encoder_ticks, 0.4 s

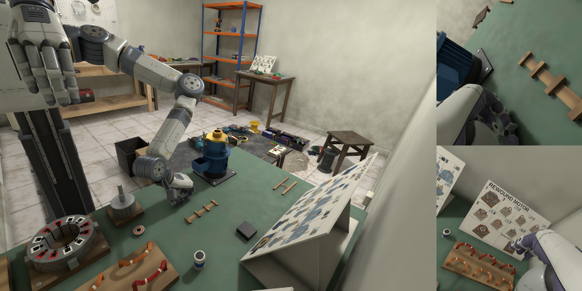R joints 141 -2 -111 103 -80 66 -79, 440 115 430, 0 0 -100, 100 0 0, 96, tips 15 -12 123, 21 106 124, 4 106 125, -13 107 122, -28 104 102. L joints 57 50 -98 98 48 -97 149, 414 357 -3, -13 0 -99, 4 -100 0, 5, tips 18 -31 107, 19 -57 108, 6 -44 70, -10 -40 62, -21 -40 55. Torso joints 745. Base. Camera 920 115 537, -69 54 -48, 59 81 6
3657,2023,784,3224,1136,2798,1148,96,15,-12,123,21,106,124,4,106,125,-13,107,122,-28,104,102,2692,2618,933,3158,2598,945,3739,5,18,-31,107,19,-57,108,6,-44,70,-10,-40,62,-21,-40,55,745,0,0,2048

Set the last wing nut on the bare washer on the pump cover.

3658,2023,784,3224,1136,2798,1148,96,15,-12,123,21,106,124,4,106,125,-13,107,122,-28,104,102,2700,2628,939,3175,2604,932,3737,0,17,-33,105,20,-52,105,6,-44,65,-10,-41,57,-21,-40,52,745,0,0,2048
